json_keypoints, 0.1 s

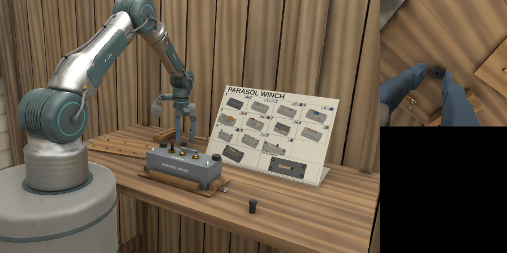R 637 165 32, 0 0 -100, -69 72 0, 37. Base. Camera -322 -802 465, 70 66 -27, 70 -72 4
{"arm": {"points": [636.3, 165.0, 151.6, 656.3, 144.8, 31.6, 616.8, 185.9, 31.7]}, "base": [0.0, 0.0, 0.000]}

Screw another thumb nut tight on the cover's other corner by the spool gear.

{"arm": {"points": [635.7, 164.8, 136.9, 656.5, 145.4, 16.9, 615.1, 184.7, 16.9]}}
